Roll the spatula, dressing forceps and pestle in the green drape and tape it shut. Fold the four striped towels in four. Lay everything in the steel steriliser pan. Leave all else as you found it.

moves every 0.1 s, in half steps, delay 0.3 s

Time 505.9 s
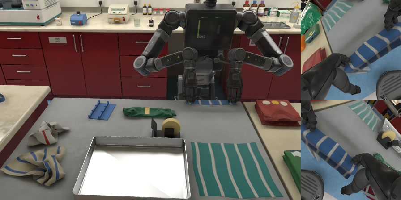C530 R559672561500597524502524403088t515496624i521598625m504598625r487599621l472599605e492647604 L612672559502597524509476597083t515502624i521405625m504405625r487404622l472403606e688640588

hold
hold
hold
hold
hold
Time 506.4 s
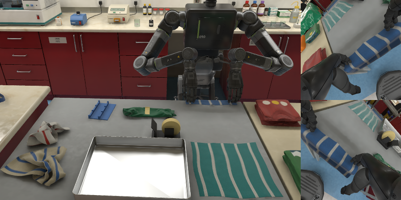C530 R559672561500597523502523403088t515496624i521598625m504598625r487599621l472599605e492647604 L612672559502597524509476597083t515502624i521404625m504404625r487404622l472403606e688640588

hold
Rm501500500
hold
hold
Lm500498500
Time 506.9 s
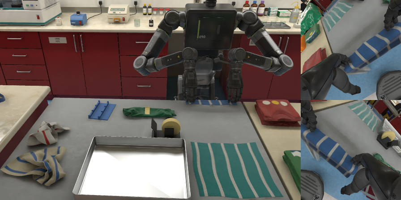C530 R559672561500597523502523403088t515496624i521598625m504598625r487599621l472599605e492647604 L612672559502597523509476597083t515502624i521404625m504405625r487404622l472403606e688640588

hold
hold
hold
R500506500 L499504502
Ri499499500
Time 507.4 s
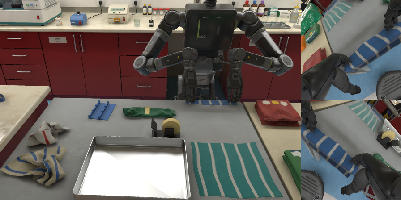C530 R559672561499597523502523403088t515496624i521599625m504598625r487599621l472599605e492647604 L612672559502597523509476597083t515502624i521404625m504404625r487404622l472403606e688640588

Rm500500501
L502504501m500498501
R501506503502498501500 L501506503500500500500
R500508504497498501500 L501508503496500500500
R499510502496498500500 L499508502494500499500
R499508497 L500506496496500500500
R499506490500500500500i501501500m500501501 L499504490
R499506486 L500504484
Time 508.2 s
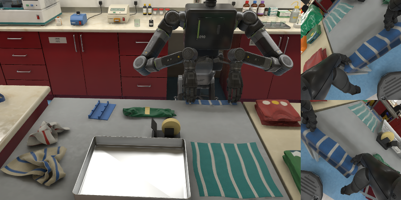C530 R559672561499598521503521402087t515496624i521598625m504598625r487599621l472599605e491647605 L612672559502598520509480597083t515502624i521404625m504405625r487404622l472403606e688640589

R499506486 L500506484
R499506486m500505500 L500506484m500496500
R499508486m500506500 L500506484m500495500
R499508486m500507500 L500506484
R499508486m500508500 L500506484i500499500m499494501
